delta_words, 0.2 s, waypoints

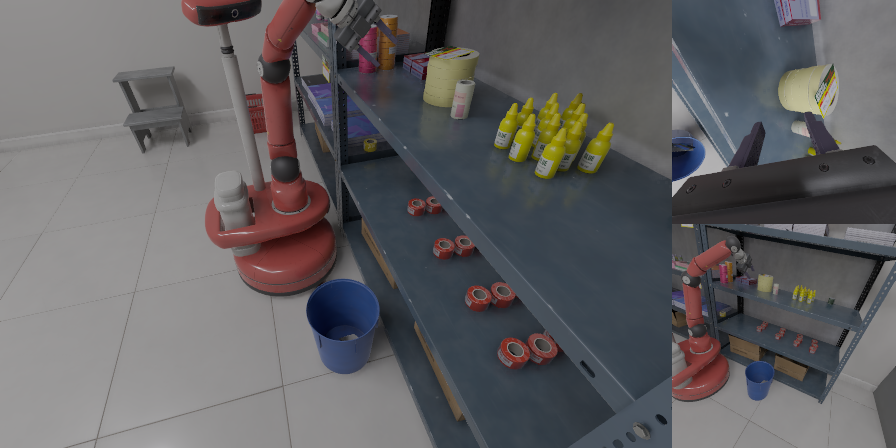R 112 215 907, 72 67 16, 66 -74 15, 56. Camera 1172, -3 66 75, 100 4 0

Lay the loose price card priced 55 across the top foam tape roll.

R left 9 up 1 near 2 tipaway 0
